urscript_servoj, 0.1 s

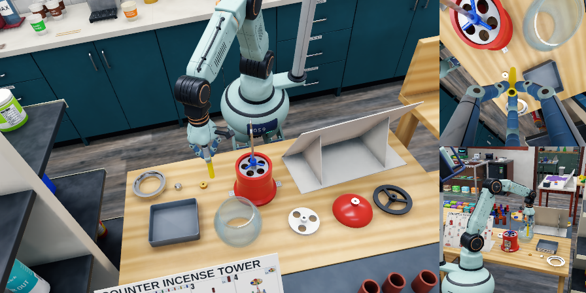R joints 35 15 90 7 67 23, 403 -272 236, -1 1 -100, 50 -87 -1, 11, tips 0 -15 146, 11 6 146, -11 6 146. Torso joints 143. Base. Camera 1082 -255 939, -71 3 -70, 16 98 -12
servoj([0.6121, 0.2565, 1.5678, 0.1251, 1.1673, 0.3968])
rq_move(236)
set_thumb([0.000, -0.015, 0.146])
set_index([0.011, 0.006, 0.146])
set_middle([-0.011, 0.006, 0.146])
set_torso([0.143])
set_base([0.000, 0.000, 0.0000])

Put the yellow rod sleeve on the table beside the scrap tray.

servoj([0.6162, 0.3187, 1.6263, 0.1326, 1.0419, 0.3762])
rq_move(255)
set_thumb([0.000, 0.004, 0.135])
set_index([-0.009, -0.008, 0.132])
set_middle([0.010, -0.009, 0.131])
